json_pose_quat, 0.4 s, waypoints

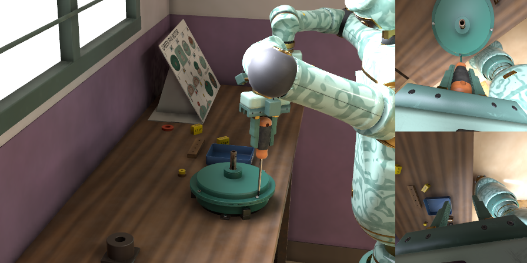R 380 -310 191, 0 0 -100, -99 -17 0, 52. L 384 112 202, 2 2 -100, -80 -60 -3, 31. Base. Camera 243 1558 801, 19 -91 -37, -98 -21 1
{"right": {"position": [0.380, -0.310, 0.191], "rotation": [0.001, -0.764, 0.645, 0.000], "gripper": 0.052}, "left": {"position": [0.384, 0.112, 0.202], "rotation": [0.015, -0.895, 0.446, -0.006], "gripper": 0.031}, "base": [0.000, 0.000, 0.000]}

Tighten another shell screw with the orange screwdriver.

{"right": {"position": [0.381, -0.310, 0.191]}, "left": {"position": [0.379, 0.115, 0.195], "rotation": [0.010, -0.574, 0.819, -0.001], "gripper": 0.023}}
